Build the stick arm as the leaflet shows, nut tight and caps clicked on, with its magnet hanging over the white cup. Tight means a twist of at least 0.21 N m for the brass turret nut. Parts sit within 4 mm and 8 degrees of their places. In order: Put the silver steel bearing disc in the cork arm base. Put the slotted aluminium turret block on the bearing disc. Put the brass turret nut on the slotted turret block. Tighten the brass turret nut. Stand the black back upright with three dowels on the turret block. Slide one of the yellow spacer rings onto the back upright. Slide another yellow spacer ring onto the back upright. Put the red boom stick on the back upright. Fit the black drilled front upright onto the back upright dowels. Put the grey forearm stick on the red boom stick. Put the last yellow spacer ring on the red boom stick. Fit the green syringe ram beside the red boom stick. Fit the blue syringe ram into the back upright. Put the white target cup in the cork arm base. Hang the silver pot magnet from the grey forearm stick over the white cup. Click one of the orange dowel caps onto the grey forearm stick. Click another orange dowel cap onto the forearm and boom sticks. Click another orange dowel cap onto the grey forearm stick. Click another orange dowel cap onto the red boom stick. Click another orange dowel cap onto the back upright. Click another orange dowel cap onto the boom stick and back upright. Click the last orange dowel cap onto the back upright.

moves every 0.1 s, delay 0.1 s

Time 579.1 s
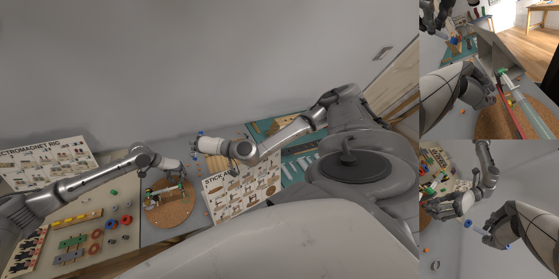C552 R482629336459569559412452495010t516537634i526563635m507563635r489547560e601580339 L457669317508595470404500473011t516463634i525436636m507436635r489435631e371601265 E476552

R495494443505497516500e495548482
R495498442505498516500e490551480
R492504442505499515500e483556475
R488510443505500513500e478560470
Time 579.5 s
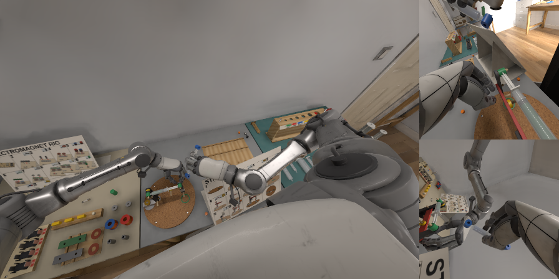C552 R479625313443553562426433489010t516537634i526563635m507563635r489547560e597602329 L457669317508595470404500473011t516463634i525436636m507436635r489435631e371601265 E476552

R484519446506502511500e472562464
R481526451507505509500e467560460
R477533458507508505500e464554456
R474539466507510502500e463547454
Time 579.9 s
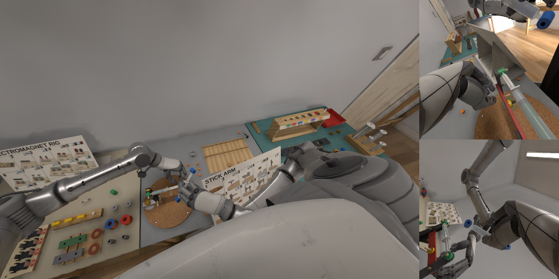C552 R473632294439539569436424486010t516537634i526563635m507563635r489547560e587622317 L457669317508595470404500473011t516463634i525436636m507436635r489435631e371601265 E476552

R473544474506511499500e464539454
R473547482505512497500e465532456 L500500499
R472548487505513496500e464527456
R472549490505514495500e462522457
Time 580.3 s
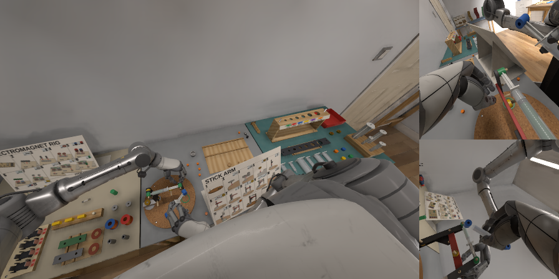C552 R462650284451531582435425489010t516537634i526563635m507563635r489547560e572640297 L457669318508595470404500473011t516463634i525436636m507436635r489435631e371601266 E476552

R472548493505514495500
R471548497505514496500
R472543505506513498500
R475536513506511500500
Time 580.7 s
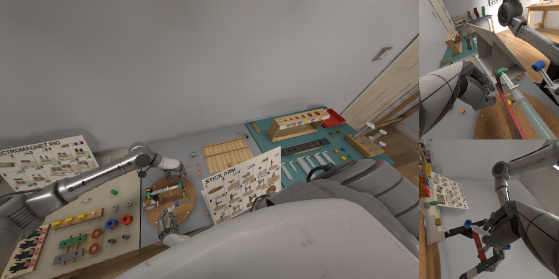C552 R450671282471524593429429497010t516537634i526563635m507563635r489547560e553648279 L457670318508595470404500473011t516463634i525436636m507436635r489435631e371601266 E476552

R483521519503507500500
R491508521
R498501514
hold
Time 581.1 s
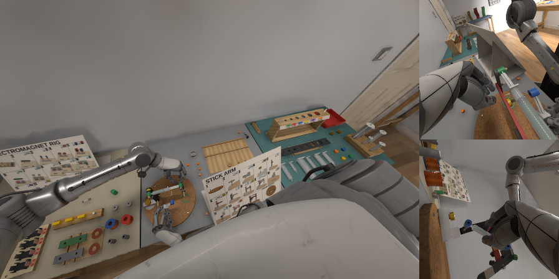C552 R443681289482518597430429500010t516537634i526563635m507563635r489547560e540649273 L457670318508595470404500473011t516463634i525436636m507436635r489435631e372601266 E476552

R501499499
hold
hold
hold
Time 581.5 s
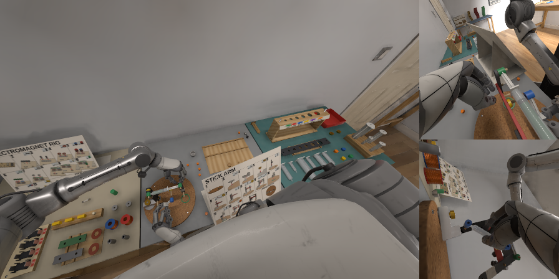C552 R442681291482519597429429501010t516537634i526563635m507563635r489547560e539649274 L457670318508595470404500473011t516463634i525436636m507436635r489435631e371601266 E476552

hold
hold
hold
R502500499
R503500500
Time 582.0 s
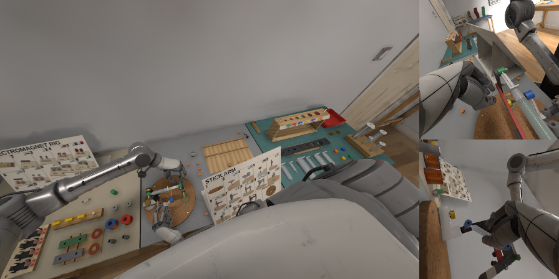C552 R442681291482519596429429501010t516537634i526563635m507563635r489547560e540649274 L457670318508595470404500473011t516463634i525436636m507436635r489435631e371601266 E476552

hold
hold
hold
R501499500500498500500 L502499498
R501499502500496500500 L502499496
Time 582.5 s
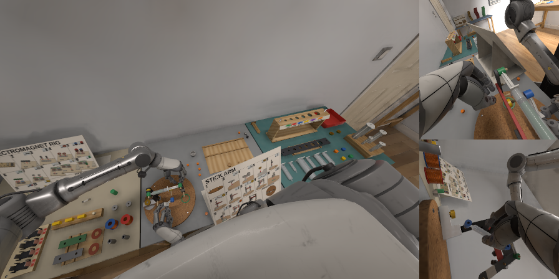C552 R443681291482519596429429501010t516537634i526563635m507563635r489547560e540649274 L457670318508595470404500473011t516463634i525436636m507436635r489435631e371601266 E476552

R502499503499495500500
R502499503499495500500
R502499502499496500500
R501499501500498500500
